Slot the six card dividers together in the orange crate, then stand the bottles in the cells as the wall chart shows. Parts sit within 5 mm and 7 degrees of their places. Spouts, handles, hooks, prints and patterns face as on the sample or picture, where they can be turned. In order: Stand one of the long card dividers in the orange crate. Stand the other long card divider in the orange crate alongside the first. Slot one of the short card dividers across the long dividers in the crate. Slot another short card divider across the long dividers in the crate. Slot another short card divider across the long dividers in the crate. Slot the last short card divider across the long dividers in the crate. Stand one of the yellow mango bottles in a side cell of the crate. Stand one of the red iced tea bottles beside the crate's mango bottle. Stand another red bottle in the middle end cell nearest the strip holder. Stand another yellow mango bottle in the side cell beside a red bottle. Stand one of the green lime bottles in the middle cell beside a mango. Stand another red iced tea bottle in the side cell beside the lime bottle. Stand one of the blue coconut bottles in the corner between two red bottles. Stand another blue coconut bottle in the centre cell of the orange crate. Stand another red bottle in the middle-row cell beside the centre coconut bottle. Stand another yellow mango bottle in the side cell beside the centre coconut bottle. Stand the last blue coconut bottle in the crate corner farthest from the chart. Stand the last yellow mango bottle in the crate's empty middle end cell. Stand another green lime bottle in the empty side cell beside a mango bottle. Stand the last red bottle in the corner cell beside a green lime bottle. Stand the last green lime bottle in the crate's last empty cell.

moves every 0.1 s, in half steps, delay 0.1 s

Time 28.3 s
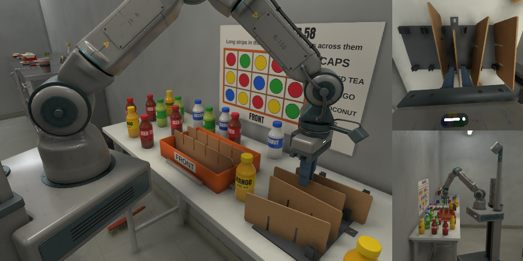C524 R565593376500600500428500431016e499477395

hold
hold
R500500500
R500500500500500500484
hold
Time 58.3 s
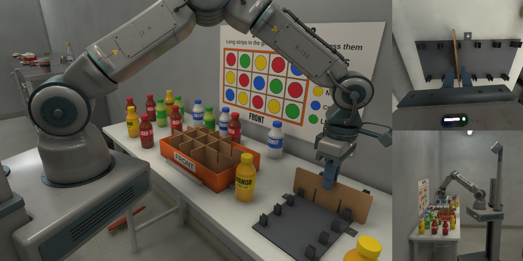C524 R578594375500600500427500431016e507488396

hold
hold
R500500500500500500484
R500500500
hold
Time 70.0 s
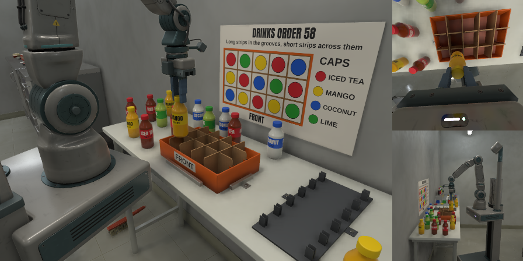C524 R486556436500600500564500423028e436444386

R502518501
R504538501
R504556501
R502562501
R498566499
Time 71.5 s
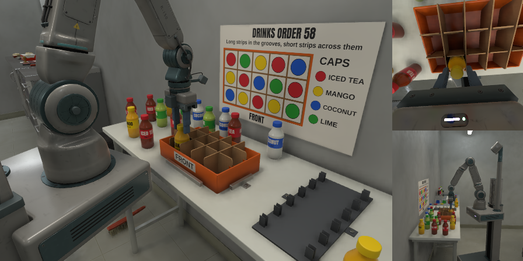C524 R486581436500600500564500423043e451449400

hold
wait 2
R500478500
R497454503
R485430512
R470424525
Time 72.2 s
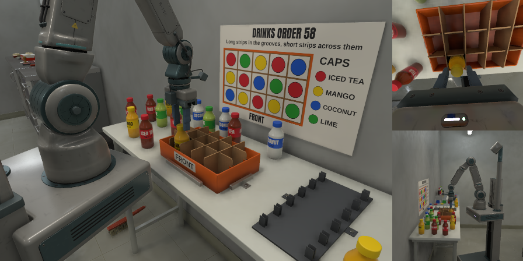C524 R486575436500600500564500423043e446447395

R448436545
R430458560
R418480568
R417494572
R417502572500500500500
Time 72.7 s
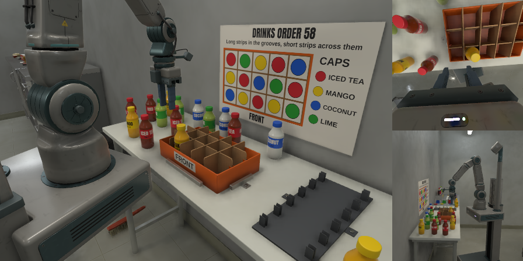C524 R470563449500600500564500423043e437445393

R417506570
R423520568
R432538559
R456548540
R478544520
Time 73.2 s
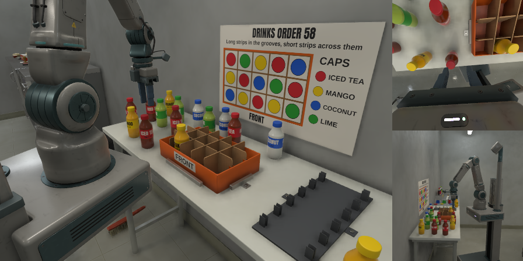C524 R451568465500600500564499423043e439448405

R494528504
R498512499500500500500
hold
hold
hold
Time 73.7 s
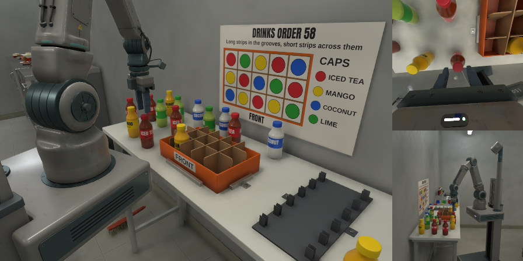C524 R450573466500600499564499423043e440449408

R502512501
R501526498502502501500
R501534498
R501530498
R500524500
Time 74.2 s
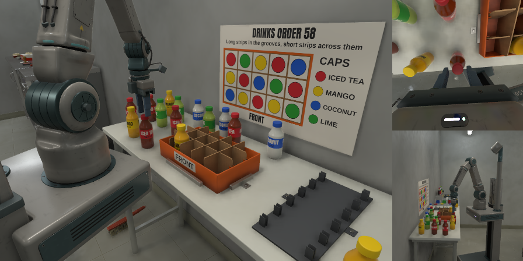C524 R450578466500600500563500422043e441451412

R500518500
R500510500
hold
hold
R500500500500500500481
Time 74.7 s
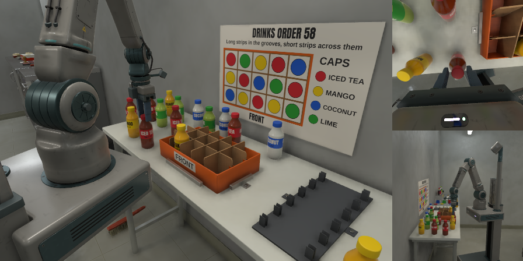C524 R450581466500600500563500422043e442451414

hold
hold
hold
R501488498
R501466498
R503436499
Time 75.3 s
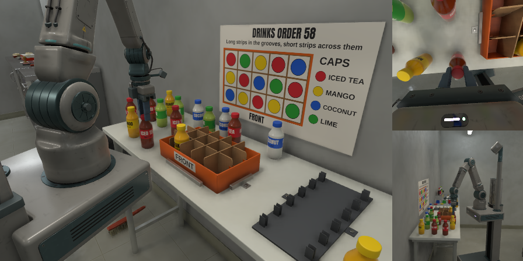C524 R450580466500600500563500422028e441451412

R504410495
R510394491
R517390483
R526394475
R536400466
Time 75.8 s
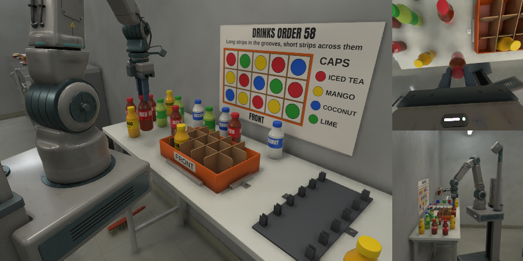C524 R452557464500600501563500422028e434445393

R548410456
R560424445
R569440438
R576458430
R580472425
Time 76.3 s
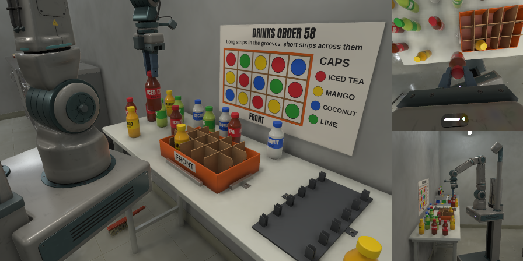C524 R466537451500600501563500422028e428443378

R581482423
R582486425
R583490423
R579508428
R570536436
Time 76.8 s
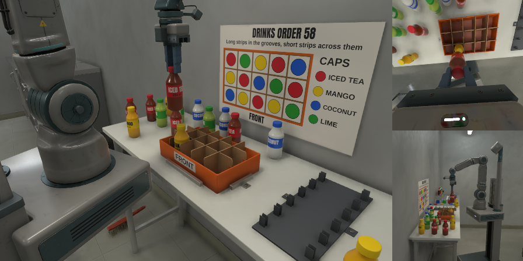C524 R487533432500600501563500422028e427443375

R548566454
R525590477
R506592494
R499576502499500502500
R499548502
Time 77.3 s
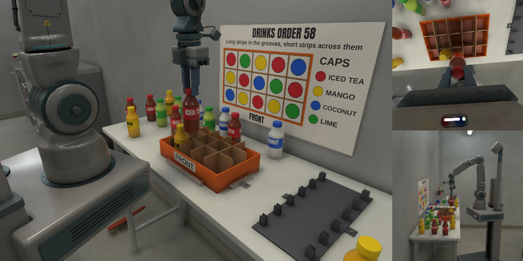C524 R495551424500600500563500422028e436444383

R500520500500500500500
R498504499
hold
hold
R501518503
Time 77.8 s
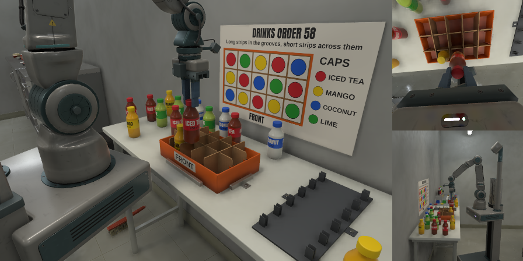C524 R495556424500600500563500422028e437444384

R503536503
R503556503
R501562503
R498566499
R500564500
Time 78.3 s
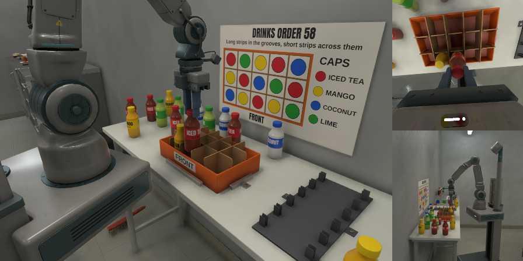C524 R495567425500600500563500422028e444446392

R500558500
R500548500
R500534500
R500524500500500500515
R500512500
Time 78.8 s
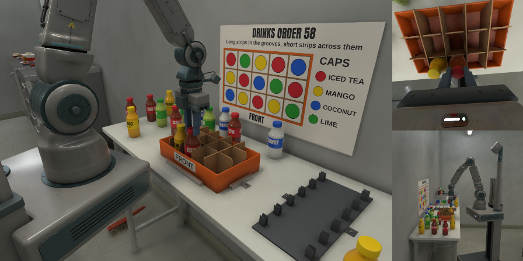C524 R495580425500600500563500422028e452449399

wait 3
R500500500
hold
hold
R500474500
R497448503
R487422519
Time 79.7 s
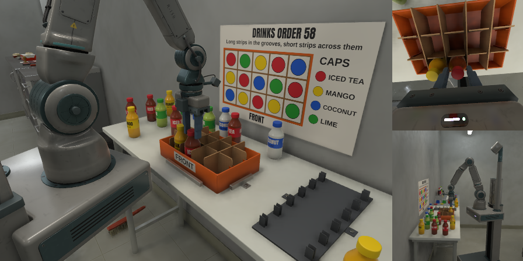C524 R496578425500600500563500422043e449448396

R471420539
R453438566
R438466584
R430488596
R428496600
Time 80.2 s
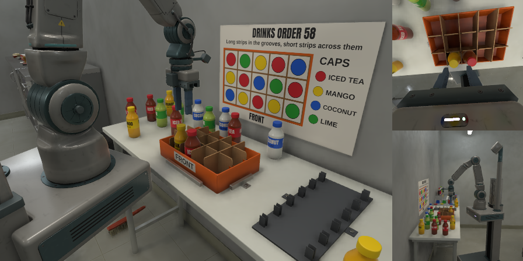C524 R485563439500600500563500422043e440445392

R428500600
R429500598
R429500598
R429500598
R428500600
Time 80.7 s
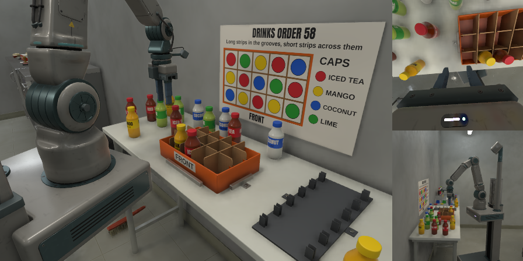C524 R467563464500600500563500422043e439448403

R428500600
R429500598
R429500598
R431500598
R431500598
